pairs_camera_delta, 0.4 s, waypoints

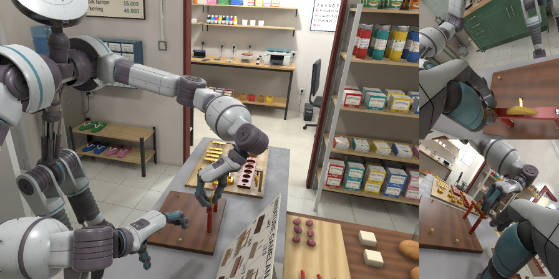R -131 293 866, 30 66 69, 60 -69 41, 119, tips 21 -14 152, 30 130 154, 6 130 154. L 6 204 1030, -4 92 40, 96 -8 28, 4, tips 22 -47 153, 33 -69 153, 8 -73 154. Base. Camera 1620, 4 -91 -41

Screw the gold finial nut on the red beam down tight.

R: position x=+0 y=+0 z=+0 rotation rx=+0.1 ry=+0.1 rz=-0.1 thumb thumb_x=+0 thumb_y=+0 thumb_z=+0 index index_x=+0 index_y=+0 index_z=+0 middle middle_x=+0 middle_y=+0 middle_z=+0 | L: position x=-1 y=+6 z=+2 rotation rx=-0.1 ry=+27.0 rz=+12.0 grip=-4 thumb thumb_x=+1 thumb_y=-13 thumb_z=-4 index index_x=+0 index_y=+3 index_z=-1 middle middle_x=+0 middle_y=+8 middle_z=-3 | base forward=+0 left=+0 turn_left=+0.0
